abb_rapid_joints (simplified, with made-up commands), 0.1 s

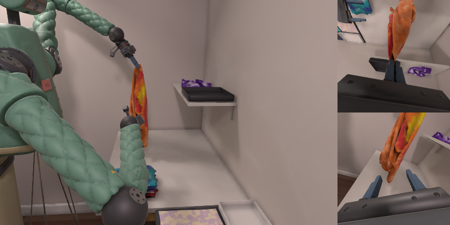R joints 49 32 -81 128 -148 28 -14, 506 192 1058, 17 94 -30, 82 2 56, 66. L joints 16 133 -15 141 105 -29 29, 533 407 1344, 55 -17 -82, 27 96 -2, 3. Torso joints 824. Base. Camera 442 -1033 1472, 19 94 -27, 98 -19 2
T_ROB_R: MoveAbsJ [48.9,32.5,-81.2,128.1,-147.9,28.1,-13.9], v10, fine, tool0;
T_ROB_R: g_MoveTo 66.4;
T_ROB_L: MoveAbsJ [15.6,132.9,-15.0,141.1,104.9,-29.4,28.5], v10, fine, tool0;
T_ROB_L: g_MoveTo 2.7;
Set_torso [824.1];
Set_base [0.0,0.0,0.0];

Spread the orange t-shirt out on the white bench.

T_ROB_R: MoveAbsJ [45.2,30.4,-78.5,127.7,-152.4,29.1,-20.8], v150, fine, tool0;
T_ROB_L: MoveAbsJ [15.7,133.0,-14.9,141.1,105.0,-29.4,28.6], v10, fine, tool0;
T_ROB_L: g_MoveTo 0.4;
Set_base [0.1,0.0,0.0];
